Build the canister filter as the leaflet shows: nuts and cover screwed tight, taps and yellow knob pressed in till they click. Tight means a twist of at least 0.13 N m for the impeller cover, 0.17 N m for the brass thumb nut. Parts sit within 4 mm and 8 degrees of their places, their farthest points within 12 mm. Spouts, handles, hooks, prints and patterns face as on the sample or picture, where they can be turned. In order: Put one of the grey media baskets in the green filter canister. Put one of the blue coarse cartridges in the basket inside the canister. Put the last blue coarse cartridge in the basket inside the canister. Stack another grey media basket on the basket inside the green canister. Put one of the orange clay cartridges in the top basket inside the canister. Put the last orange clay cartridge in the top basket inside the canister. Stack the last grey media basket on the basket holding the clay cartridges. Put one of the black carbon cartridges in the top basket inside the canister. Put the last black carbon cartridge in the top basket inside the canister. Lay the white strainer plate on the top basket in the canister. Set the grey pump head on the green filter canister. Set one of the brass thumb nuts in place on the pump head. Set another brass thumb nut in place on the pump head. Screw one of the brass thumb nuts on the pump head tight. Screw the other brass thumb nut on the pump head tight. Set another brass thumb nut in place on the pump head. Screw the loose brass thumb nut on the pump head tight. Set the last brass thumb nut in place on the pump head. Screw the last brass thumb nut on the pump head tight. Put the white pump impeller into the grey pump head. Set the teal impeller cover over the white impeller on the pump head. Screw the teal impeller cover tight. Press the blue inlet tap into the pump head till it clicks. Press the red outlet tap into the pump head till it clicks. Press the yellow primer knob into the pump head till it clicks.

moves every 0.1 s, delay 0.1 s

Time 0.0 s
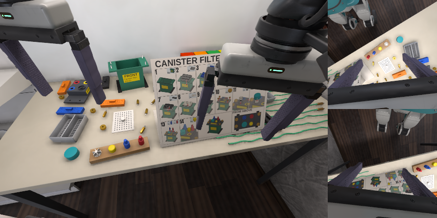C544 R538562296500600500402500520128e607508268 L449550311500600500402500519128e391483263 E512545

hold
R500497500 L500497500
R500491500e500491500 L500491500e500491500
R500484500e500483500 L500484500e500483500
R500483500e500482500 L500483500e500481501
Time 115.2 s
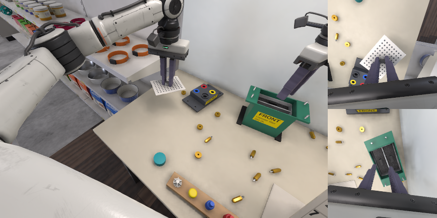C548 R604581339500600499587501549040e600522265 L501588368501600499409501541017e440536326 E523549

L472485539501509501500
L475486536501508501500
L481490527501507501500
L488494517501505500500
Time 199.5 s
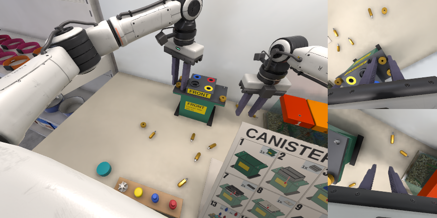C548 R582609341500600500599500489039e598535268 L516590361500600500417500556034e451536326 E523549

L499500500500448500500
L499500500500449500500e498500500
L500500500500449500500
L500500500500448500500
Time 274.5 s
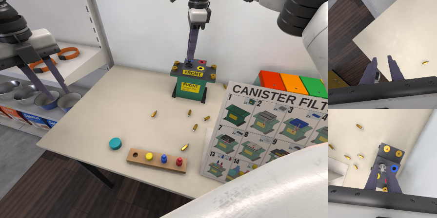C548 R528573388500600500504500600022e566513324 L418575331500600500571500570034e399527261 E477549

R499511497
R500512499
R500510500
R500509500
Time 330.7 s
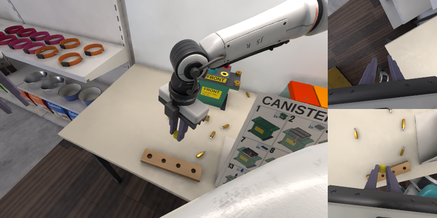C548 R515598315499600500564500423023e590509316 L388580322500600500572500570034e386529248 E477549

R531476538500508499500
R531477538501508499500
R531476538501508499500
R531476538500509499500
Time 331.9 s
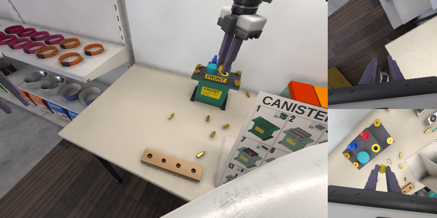C548 R556569365499600499531500405023e604510308 L388580322500600500572500570034e386529248 E477549

R518514523501505499500
R507517511501504499500
R502511503
hold
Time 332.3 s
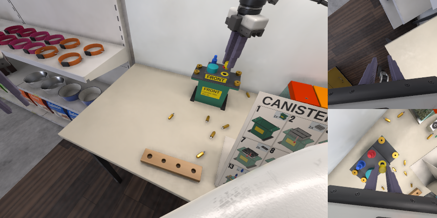C548 R563575374500600500524500403023e603512310 L388580322500600500572500570034e386529248 E477549

hold
hold
R499507500
R499513500
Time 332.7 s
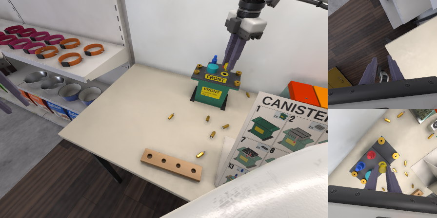C548 R563575374500600500524500403023e603513310 L388580322500600500572500570034e386529248 E477549

R500513500
R500511500
R500511500
R500512500
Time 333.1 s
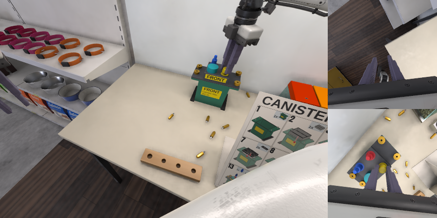C548 R563581374500600500524500403023e603515310 L388580322500600500572500570034e386529248 E477549

R500513500
R500516500
R500521500
R500525500
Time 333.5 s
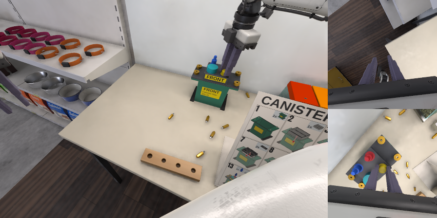C548 R563583375500600501524501403023e604515311 L388580322500600500572500570034e387530249 E477549

R500526500
R500524500498500501500
hold
hold
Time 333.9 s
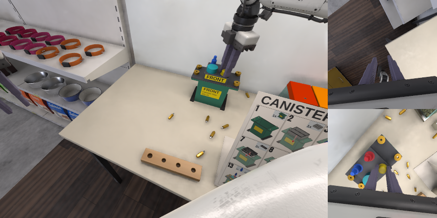C548 R563584375500600501524501403023e604516312 L388580322500600500572500570034e387530250 E477549

R500515500
R500508500
R500503500
R500498500
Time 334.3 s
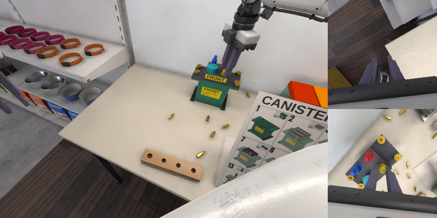C548 R563583374500600501524501403023e604516310 L388580322500600500572500570034e387529249 E477549

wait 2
R500497500
hold
R500497500500500500510
R500497500500500500509
hold
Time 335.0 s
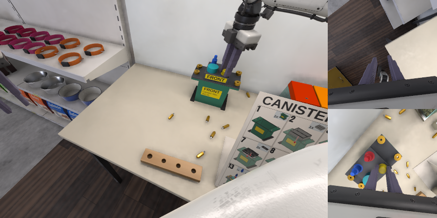C548 R563583373499600500524500403023e604516310 L388579322500600500572500570034e386529248 E477549

hold
hold
hold
R500500500
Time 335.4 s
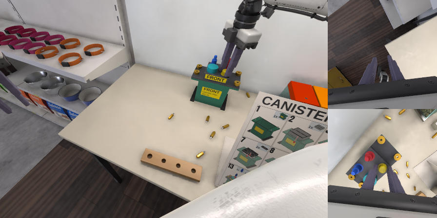C548 R563582374499600500524501403032e604515310 L388580322500600500572500570034e386529249 E477549

R500491500e497493500
R500480500500500500540
R503474499500500500540
R507474498499500500540
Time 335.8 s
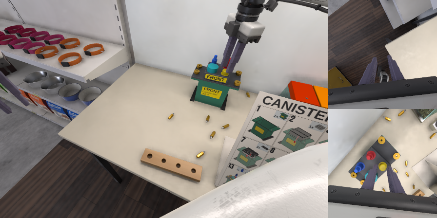C548 R564573373499600500524500403036e603512309 L388579322500600500572500570034e387529249 E477549

R520475496499500499540
R533479493500500499533
R544492491
R550505490
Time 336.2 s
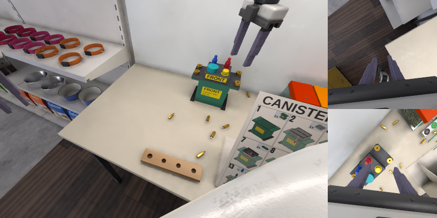C548 R577566371499600500524500403072e610512305 L388579322500600500572500570034e387529249 E477549

R550512490
R545513491
R533510493
R521508495
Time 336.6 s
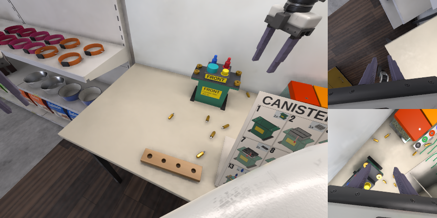C548 R595571367499600500524500403072e618520297 L388579322500600500572500570034e386529249 E477549

R510504498
hold
hold
hold
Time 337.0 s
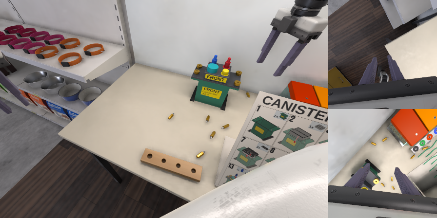C548 R598572367499600500524500403080e620521296 L388579322500600500572500570034e387529248 E477549

hold
hold
hold
hold
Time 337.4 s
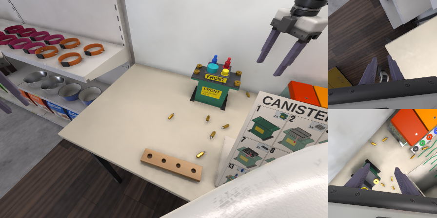C548 R598572367500600500524500403080e619521296 L388579322500600500572500570034e387529248 E477549

hold
hold
hold
hold
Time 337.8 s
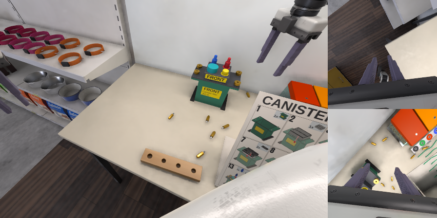C548 R598572367500600500524500403080e619521296 L388579322500600500572500570034e386529248 E477549

done
